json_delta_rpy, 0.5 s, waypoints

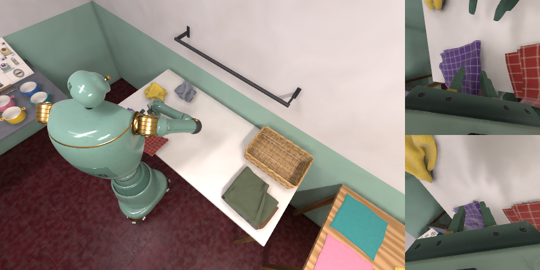R 399 -111 86, 29 44 -85, -68 -53 -51, 34. L 323 -17 84, 49 17 -85, -69 -53 -50, 34. Base. Camera -453 -516 1288, 51 0 -86, 11 -99 6

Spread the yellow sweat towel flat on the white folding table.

{"right": {"position": {"x": -0.4, "y": -0.3, "z": 0.1}}, "left": {"position": {"x": -0.5, "y": -0.2, "z": 0.4}}, "base": {"forward": 43.0, "left": 39.8, "turn_left": -2.9}}
